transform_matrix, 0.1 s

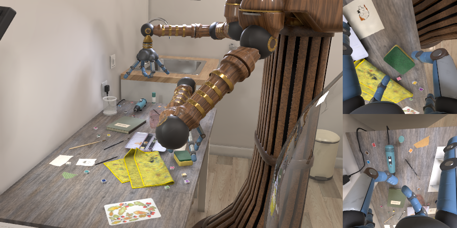R 561 -660 214, 0 0 -100, -55 84 0, 21, tips 0 -20 163, 144 0 160, 0 20 163, -146 0 157. L 328 47 67, 0 0 -100, -95 -30 0, 94, tips 0 56 179, 145 0 157, 0 -57 179, -144 0 159. Base. Camera 342 1567 749, 3 -95 -33, -100 -4 3
right matrix: -0.837 -0.547 -0.004 0.561 -0.547 0.837 0.001 -0.660 0.002 0.003 -1.000 0.214; gripper: 0.021; thumb: 0.000 -0.020 0.163; index: 0.144 0.000 0.160; middle: 0.000 0.020 0.163; ring: -0.146 0.000 0.157
left matrix: 0.299 -0.954 0.003 0.328 -0.954 -0.299 0.002 0.047 -0.001 -0.003 -1.000 0.067; gripper: 0.094; thumb: 0.000 0.056 0.179; index: 0.145 0.000 0.157; middle: 0.000 -0.057 0.179; ring: -0.144 0.000 0.159
base: 0.000 0.000 0.000

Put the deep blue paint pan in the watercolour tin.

right matrix: -0.837 -0.547 -0.004 0.561 -0.547 0.837 0.002 -0.661 0.002 0.003 -1.000 0.214; thumb: 0.000 -0.020 0.162; index: 0.147 0.000 0.156; middle: 0.000 0.020 0.162
left matrix: 0.316 -0.949 0.002 0.341 -0.949 -0.316 0.003 0.056 -0.002 -0.003 -1.000 0.066; gripper: 0.087; thumb: 0.000 0.051 0.179; index: 0.145 0.000 0.158; middle: 0.000 -0.052 0.179; ring: -0.147 0.000 0.157
